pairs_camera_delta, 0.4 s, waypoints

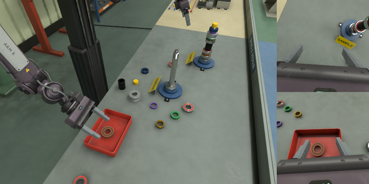R -138 131 681, 74 61 29, -30 68 -67, 71. L 280 -429 1063, 36 65 67, 2 71 -70, 110. Base. Camera 1477, -1 -70 -71

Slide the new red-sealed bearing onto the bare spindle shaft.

R: position x=-65 y=+116 z=-85 rotation rx=+0.3 ry=+2.4 rz=+2.0 | L: position x=+0 y=+0 z=+0 rotation rx=-0.1 ry=-0.1 rz=+0.1 | base forward=+0 left=+0 turn_left=+0.0
